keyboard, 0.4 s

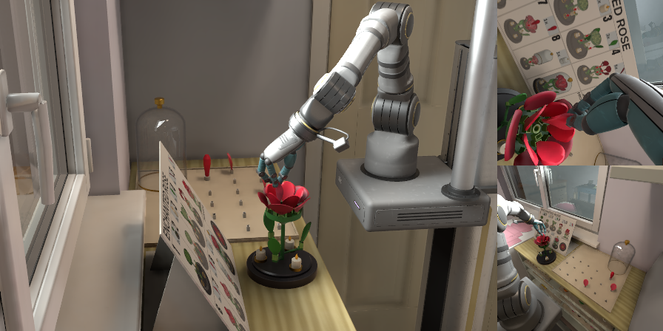R 60 497 1169, -4 94 34, -95 8 -32, 0, tips 13 33 105, 17 42 105, 4 45 105. Base. Camera 711, 0 37 93, 100 -1 0

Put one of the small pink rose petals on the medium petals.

> f11 w1
